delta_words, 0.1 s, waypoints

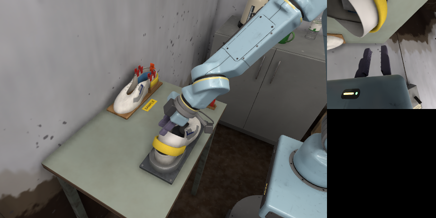R 24 468 430, -54 84 -8, 8 -5 -100, 24. Camera 638, 3 67 74, 100 -5 0

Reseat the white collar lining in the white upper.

R right 2 away 2 tipaway 5 ccw 6 tipleft 3 close 1
